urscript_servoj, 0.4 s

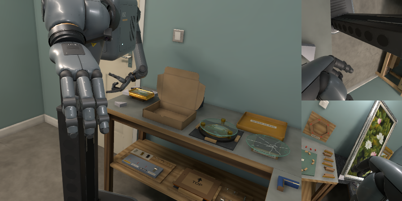R joints 0 22 62 131 16 -100 3, 271 -649 434, 13 -17 -98, 61 -77 21, 96, tips 17 -13 122, 29 106 123, 6 107 125, -18 107 121. L joints -47 84 -29 118 97 -73 15, -91 340 161, -92 -36 14, 3 29 96, 65, tips 17 9 123, 29 -102 125, 6 -44 75, -13 -40 67. Torso joints 837. Base. Camera 448 -993 622, -18 91 -36, 97 23 7
servoj([0.0062, 0.3793, 1.0798, 2.2830, 0.2740, -1.7395, 0.0438]) # right
rq_move(0) # right
set_thumb([0.017, -0.013, 0.122]) # right
set_index([0.029, 0.106, 0.123]) # right
set_middle([0.006, 0.107, 0.125]) # right
set_ring([-0.018, 0.107, 0.121]) # right
servoj([-0.8263, 1.4673, -0.5131, 2.0605, 1.6867, -1.2754, 0.2598]) # left
rq_move(81) # left
set_thumb([0.017, 0.009, 0.123]) # left
set_index([0.029, -0.102, 0.125]) # left
set_middle([0.006, -0.044, 0.075]) # left
set_ring([-0.013, -0.040, 0.067]) # left
set_torso([0.837])
set_base([0.000, 0.000, 0.0000])

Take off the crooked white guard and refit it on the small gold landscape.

servoj([-0.8219, 1.4532, -0.5151, 2.0142, 1.7618, -1.2547, 0.7482]) # left
rq_move(82) # left
set_index([0.028, -0.102, 0.124]) # left
